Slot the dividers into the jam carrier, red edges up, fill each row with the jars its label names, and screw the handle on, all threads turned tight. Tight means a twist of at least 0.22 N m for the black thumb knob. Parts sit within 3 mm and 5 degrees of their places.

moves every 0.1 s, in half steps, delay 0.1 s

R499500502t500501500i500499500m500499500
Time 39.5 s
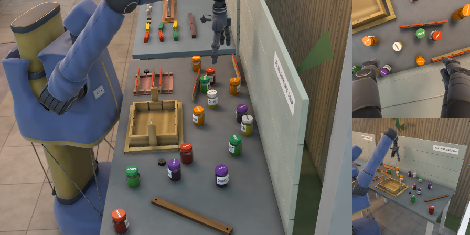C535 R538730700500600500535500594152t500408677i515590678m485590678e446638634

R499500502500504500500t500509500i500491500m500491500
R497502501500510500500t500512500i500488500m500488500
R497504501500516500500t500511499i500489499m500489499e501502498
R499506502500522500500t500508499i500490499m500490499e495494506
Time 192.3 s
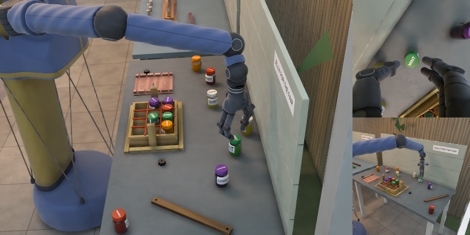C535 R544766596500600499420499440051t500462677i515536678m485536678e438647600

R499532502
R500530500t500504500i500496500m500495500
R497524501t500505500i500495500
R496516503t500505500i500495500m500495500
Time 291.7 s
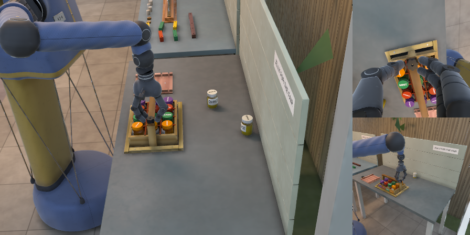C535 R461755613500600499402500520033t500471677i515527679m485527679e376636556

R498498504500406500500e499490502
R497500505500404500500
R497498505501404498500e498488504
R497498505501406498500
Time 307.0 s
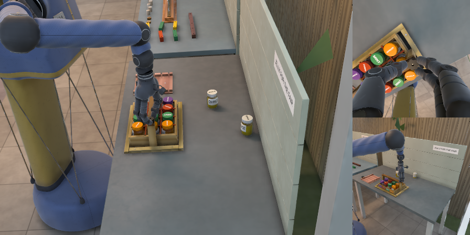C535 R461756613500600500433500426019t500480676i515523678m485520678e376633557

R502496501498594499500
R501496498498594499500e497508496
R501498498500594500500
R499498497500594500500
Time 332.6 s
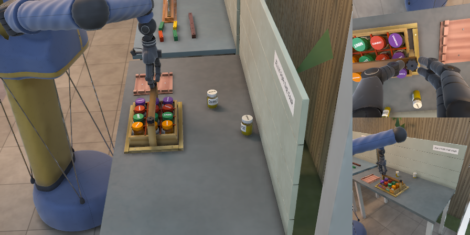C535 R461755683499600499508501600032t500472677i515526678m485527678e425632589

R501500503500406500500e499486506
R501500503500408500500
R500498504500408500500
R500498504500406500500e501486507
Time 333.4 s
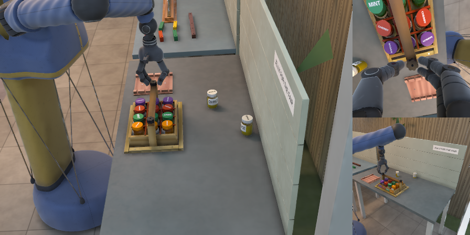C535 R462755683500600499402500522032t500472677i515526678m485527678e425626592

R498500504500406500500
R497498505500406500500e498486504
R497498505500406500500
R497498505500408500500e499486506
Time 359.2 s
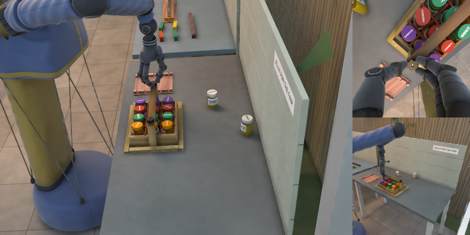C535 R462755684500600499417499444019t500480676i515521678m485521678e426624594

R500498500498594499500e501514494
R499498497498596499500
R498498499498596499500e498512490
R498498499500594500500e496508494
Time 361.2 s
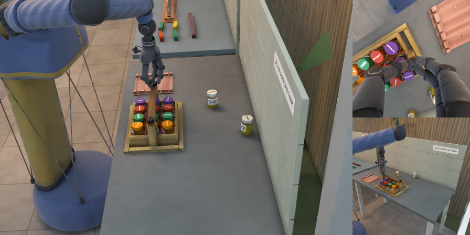C535 R461755683499600499551501586019t500480676i515520678m485522678e425629590

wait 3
Rt500513495i500488496m500488496
Rt500504499i500497499m500497499
Rt500499500i500501500m500501500
Rt500498500i500502500m500502500
Rt500497500i500503500m500503500
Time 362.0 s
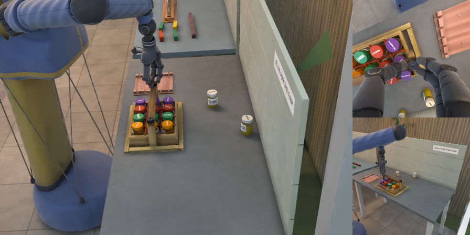C535 R461755683499600500540501592022t500478676i515523679m485523678e424628590

Rt500496500i500505500m500504500
Rt500495500i500505500m500505500
Rt500496500m500502500
Ri500501499
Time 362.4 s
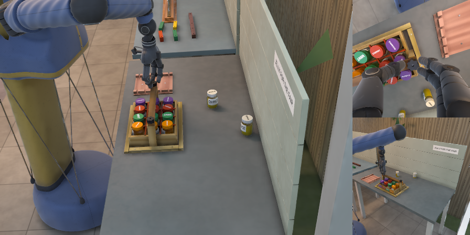C535 R461755683499600500540501592032t500473676i515527679m485528678e424628590

hold
Rt500499500
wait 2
R499480502
R499458502
R499434497
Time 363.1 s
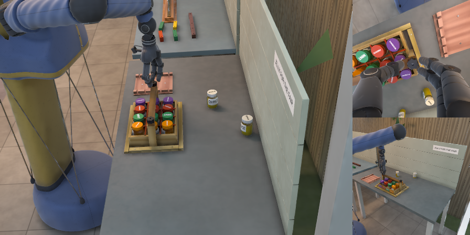C535 R461752683499600500540501592034t500471676i515528678m485528678e424627590

R498420490e464448492
R499412469e446446479
R499414446e432456466
R501428423e422470454
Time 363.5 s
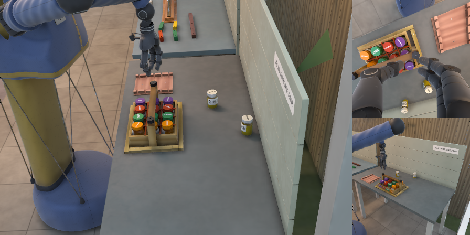C535 R461735677500600500540500592034t500471676i515528678m485528678e415617587

R502446410e421484452
R502456402e421492452
R501460403e425492458
R501466419e435472478
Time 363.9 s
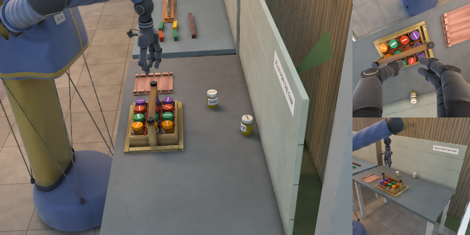C535 R462723657499600500540500592034t500471676i515528678m485528678e398613576

R501474436e445450499
R501484461e465454508
R500490480e483472508
R499496493e494486504
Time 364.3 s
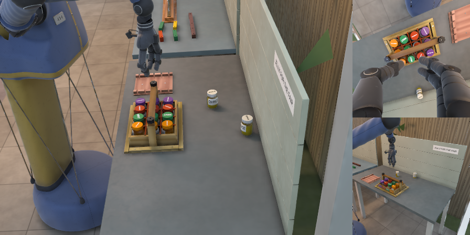C535 R463718644499600500540500592034t500471676i515528678m485528678e386605573

hold
hold
hold
hold
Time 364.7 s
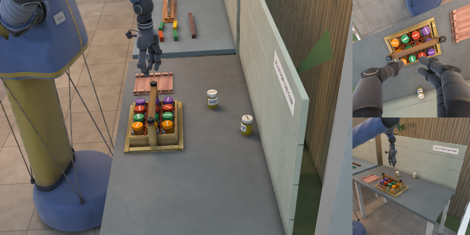C535 R463718643499600500540501591034t500471676i515528678m485528678e385603574

hold
hold
hold
hold
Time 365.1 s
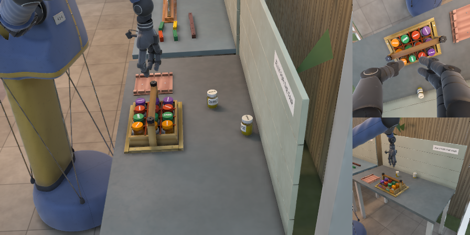C535 R463718643499600500540501591034t500471676i515528678m485528678e385603574

hold
hold
hold
hold
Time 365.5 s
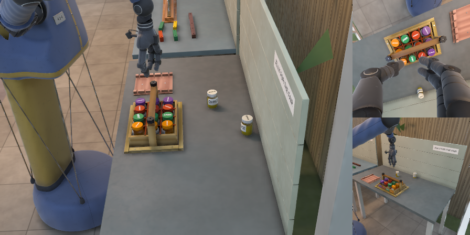C535 R463718643499600500540501591034t500471676i515528678m485528678e385603574

done
